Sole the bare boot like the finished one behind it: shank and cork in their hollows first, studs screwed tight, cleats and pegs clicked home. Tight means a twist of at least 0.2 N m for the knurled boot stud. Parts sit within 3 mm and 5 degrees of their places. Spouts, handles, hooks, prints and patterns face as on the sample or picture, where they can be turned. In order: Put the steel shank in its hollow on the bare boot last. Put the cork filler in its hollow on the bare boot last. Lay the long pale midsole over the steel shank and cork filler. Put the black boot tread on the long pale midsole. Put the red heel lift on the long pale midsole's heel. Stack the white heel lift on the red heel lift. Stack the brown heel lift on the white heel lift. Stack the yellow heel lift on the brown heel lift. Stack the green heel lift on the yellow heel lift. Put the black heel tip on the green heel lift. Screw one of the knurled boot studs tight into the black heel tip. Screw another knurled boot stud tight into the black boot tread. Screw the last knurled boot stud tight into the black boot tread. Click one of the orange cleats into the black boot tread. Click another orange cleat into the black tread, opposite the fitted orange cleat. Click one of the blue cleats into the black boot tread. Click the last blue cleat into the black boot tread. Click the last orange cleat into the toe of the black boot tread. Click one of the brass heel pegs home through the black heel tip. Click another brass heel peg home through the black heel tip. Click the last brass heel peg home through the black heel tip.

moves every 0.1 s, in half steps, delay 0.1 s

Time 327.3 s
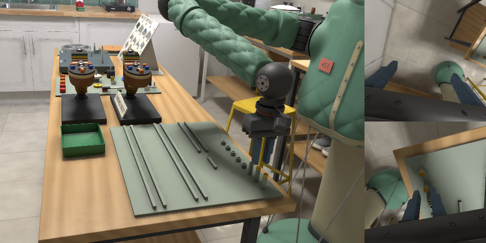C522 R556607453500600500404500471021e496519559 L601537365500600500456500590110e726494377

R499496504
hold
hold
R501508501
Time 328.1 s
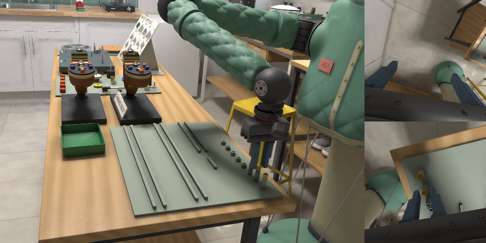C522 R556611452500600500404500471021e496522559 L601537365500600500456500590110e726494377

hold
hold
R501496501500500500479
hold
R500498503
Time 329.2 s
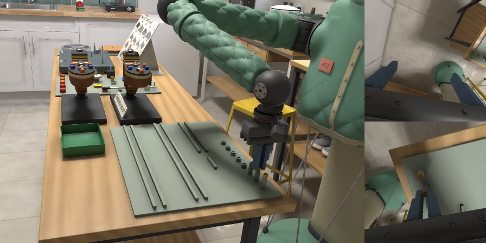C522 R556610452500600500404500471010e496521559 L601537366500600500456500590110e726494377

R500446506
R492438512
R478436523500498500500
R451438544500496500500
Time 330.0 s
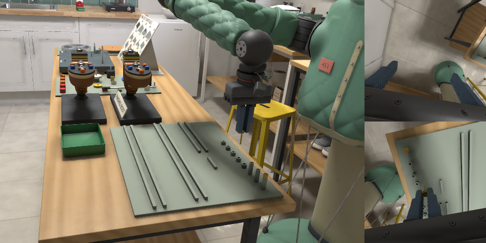C522 R541589465500600500405500468010e493511581 L600537366500600500456500590110e726494377

R412460582501494501500
R408458584501496501500
R408456584501496501500
R411458584500494500500e506502593
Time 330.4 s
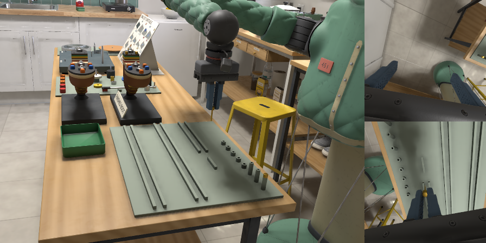C522 R522580483500600500407500464010e492509605 L601537365500600500456500590110e726495376

R411458584500494500500e510500589
R409458582500494500500e511504585
R409458582501494501500e512508577
R409458582501494501500e514510570
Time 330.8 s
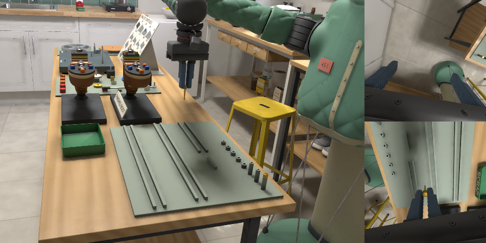C522 R501571502500600499409500459010e495509631 L601537366500600500456500590110e727495376

R411458584500494500500e516508567
R411458584500496500500e518506563
R409460585500496500500e517506557
R408462584501494501500e516508550
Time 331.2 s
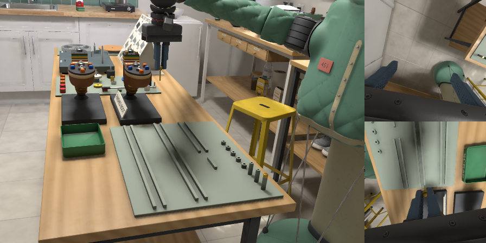C522 R484564517500600500410500456010e499510643 L601537366500600500456500590110e726495376

R407466585501494501500e514510543
R407474585501494501500e513514539
R404478588500494500500e513514536
R408482586500494500500e511512529
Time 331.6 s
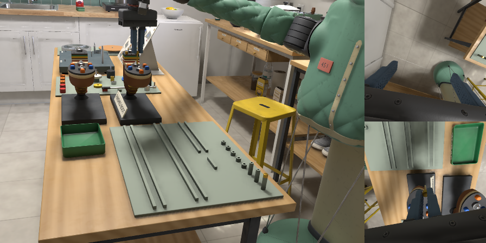C522 R462557537500600500412500452010e504513658 L601537366500600500456500590110e726495376

R407482588e508512524
R407482585500494503500e505510515
R407484585500494503500e503508511
R404484588501494501500e502510507
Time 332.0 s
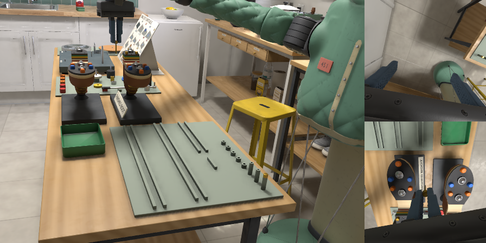C522 R442553555500600500414500448010e506515664 L601537366500600500456500590110e727495376

R407488588500494500500e497504497
R411500584500494500500
R422514572
R435526560500498503500
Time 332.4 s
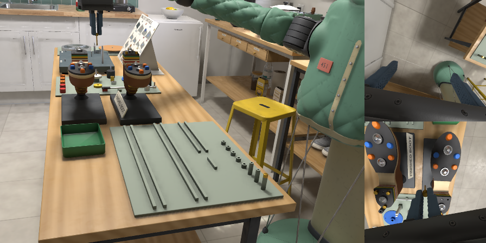C522 R422552573501600500417501445010e507517666 L601537366500600500456500590110e727495376

R455530543500498503500
R471522528501498501500
R482512516
R493506507
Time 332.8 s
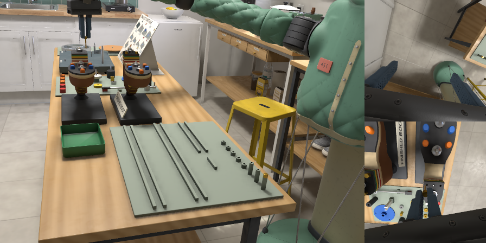C522 R413558581500600500417500444010e506519666 L600537366500600500456500590110e727495376

hold
hold
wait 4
R504498501
hold
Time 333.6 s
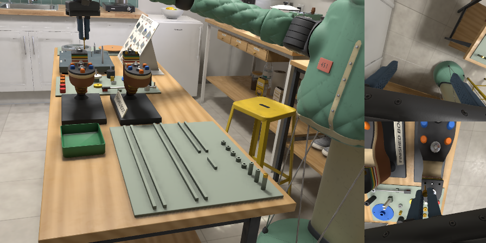C522 R413559581500600500417500444010e506519666 L600537366500600500456500590110e727495376

hold
R501496501
R501498501
R501504501499500501500
R501510501
R501512501499500501500
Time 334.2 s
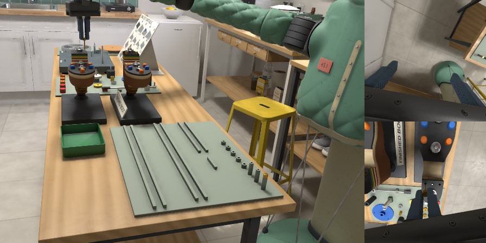C522 R413559581500600500417500444010e506520666 L601537366500600500456500590110e727495376

R501514501
R501514501
R501514501
R501514501
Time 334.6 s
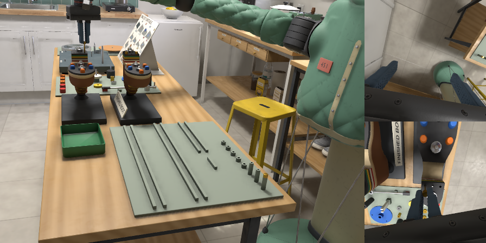C522 R413563581499600500417499444010e506521667 L601537366500600500456500590110e727495376

R503516503
R503516503
R501514501
R500514503500500500500
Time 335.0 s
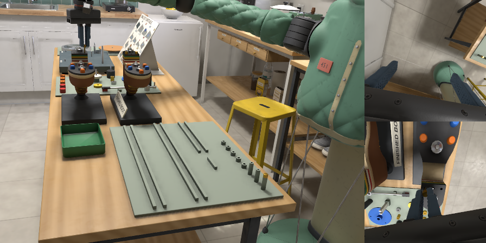C522 R413565581499600499417499444010e506522667 L601537366500600500456500590110e727495376

hold
hold
hold
R500502503499500501510
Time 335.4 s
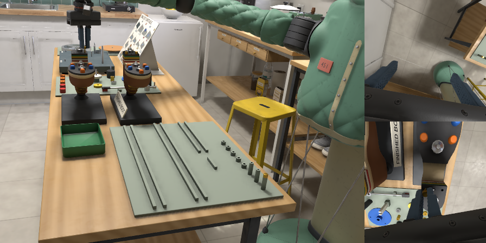C522 R413567581499600500417499444010e506523667 L601537366500600500456500590110e726495376

R500502503499500501508
hold
hold
hold
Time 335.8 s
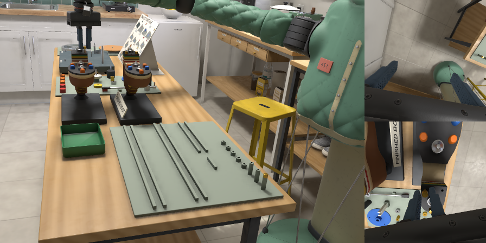C522 R413568581499600499417499444018e506523667 L600537366500600500456500590110e726495376

R501488501e494490486
R503482500501500499500
R503480500
R501484501
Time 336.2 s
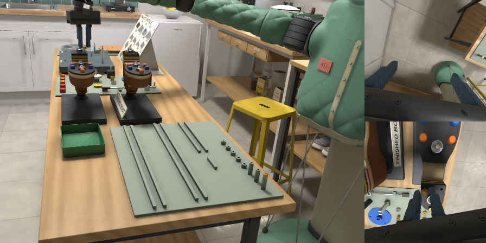C522 R413566581500600500417500444018e507521667 L601537366500600500456500590110e727495376

hold
hold
R503498503500500500482
hold
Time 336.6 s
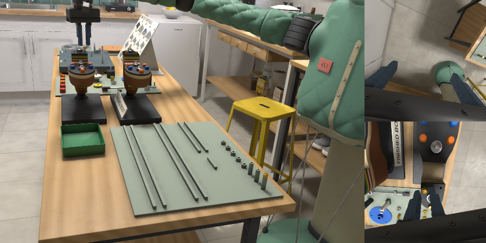C522 R413564581500600500417500444012e506521667 L600537366500600500456500590110e727495376

hold
hold
hold
R501504501
R501514501
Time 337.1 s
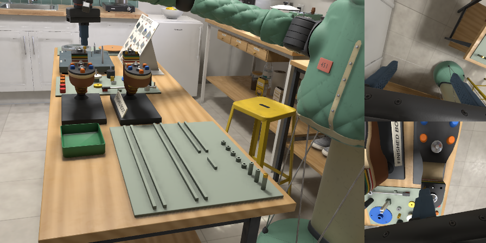C522 R413565581500600500417500444000e506521667 L601537366500600500456500590110e727495376

R501520501
R501528501
R501538501
R500546503
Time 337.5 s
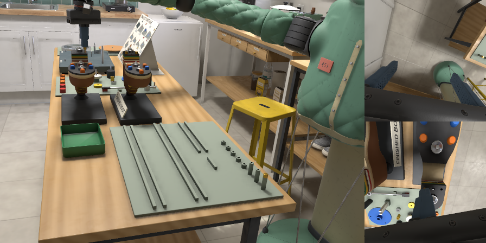C522 R413566581499600500417499444000e506522667 L601537366500600500456500590110e726495376

R502552504
R502544504
R500500503500500500510 L502496504
R500500503500500500505 L503498503
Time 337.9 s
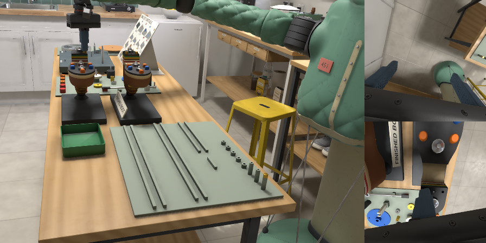C522 R413569581499600500417500444000e506523667 L600537366500600500456500590110e726495376

hold
hold
hold
hold
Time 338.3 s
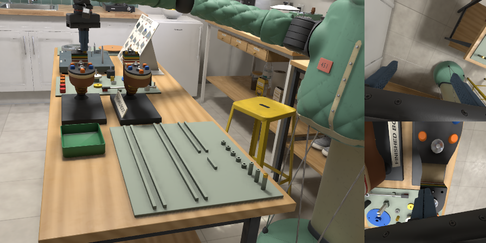C522 R412569581499600500417499444000e506523667 L600537366500600500456500590110e726496376

R503486503
R506472500500500500521
R521452484500502500500
R543446463500504500500
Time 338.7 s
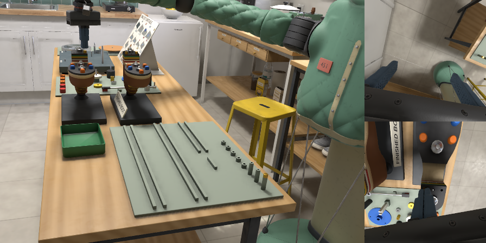C522 R413566581499600500417500444001e506522667 L600537366500600500456500590110e726496376

R570460440500506500500
R588484421500506500500e494486483
R596504412500506500500e492492482
R598510410e488494475
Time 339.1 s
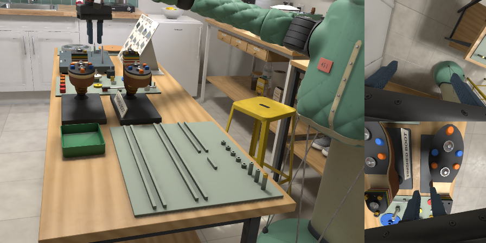C522 R430560565499600500415499448021e506518666 L601537366500600500456500590110e726495376

R599514412499504499500e485496469
R596512415499506499500e483494465
R599514412499506499500e480494457
R599514412499506499500e479494453
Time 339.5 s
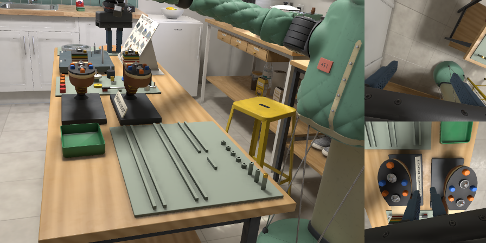C522 R448563548499600500413499451021e505517662 L600537366500600500456500590110e726495376

R596516415499506499500e477492446
R596518415500506500500
R594522418500506500500
R595528416499504499500
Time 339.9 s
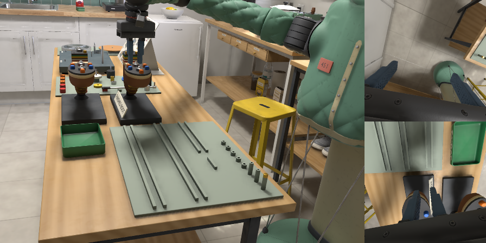C522 R470567527498600501411499455021e500515650 L601537365500600500456500590110e726495376

R591532418499504499500e475496427
R591534418499506499500
R592534419499506499500
R594538418499506499500
